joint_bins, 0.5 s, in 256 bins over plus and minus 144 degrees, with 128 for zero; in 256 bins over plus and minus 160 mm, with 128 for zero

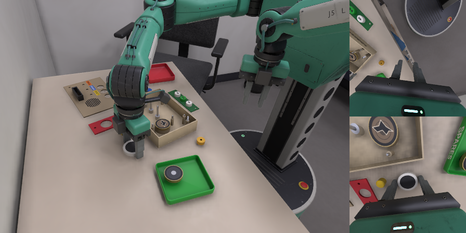R joints 86 12 -95 63 89 -82 49, 716 -34 12, 1 1 -100, -5 100 0, 61. L joints 127 26 -120 129 111 -62 129, 400 84 133, 0 0 -100, -65 76 0, 30. Torso joints 497. Base. Camera 902 397 506, -46 -62 -63, -83 56 6

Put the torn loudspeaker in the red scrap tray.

131 132 130 137 129 124 133 141 128 128 128 128 128 128 128 69 129 128 128 128
